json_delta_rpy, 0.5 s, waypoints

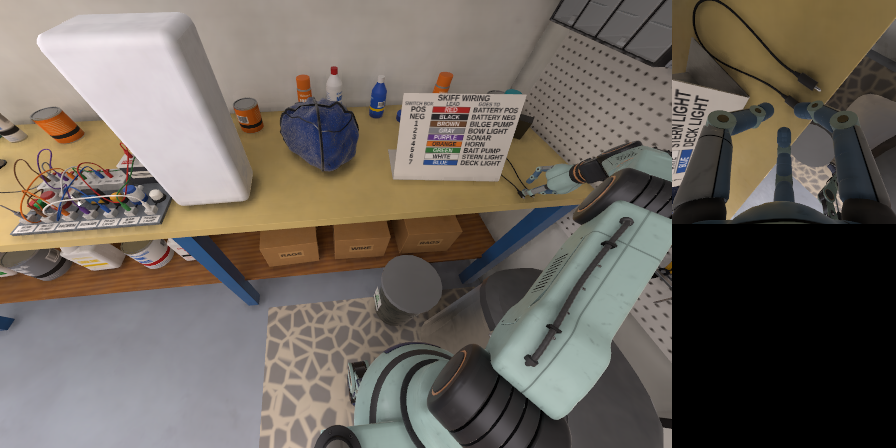R 547 -543 58, 50 0 -87, -87 2 -50, 28, tips 0 -22 147, 19 11 146, -19 11 147. Base. Head -5 55. Camera 41 204 639, 57 -5 -82, -9 -100 0

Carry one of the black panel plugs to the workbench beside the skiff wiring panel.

{"arm": {"position": {"x": 16.9, "y": -3.9, "z": -38.3}, "rotation": {"roll": -0.3, "pitch": -0.3, "yaw": 2.2}, "thumb": {"thumb_x": 0.0, "thumb_y": 0.4, "thumb_z": 0.0}, "index": {"index_x": -0.2, "index_y": 0.0, "index_z": -0.1}, "middle": {"middle_x": -0.5, "middle_y": 0.1, "middle_z": 0.4}}, "base": {"forward": -0.1, "left": -0.1, "turn_left": 0.0}}
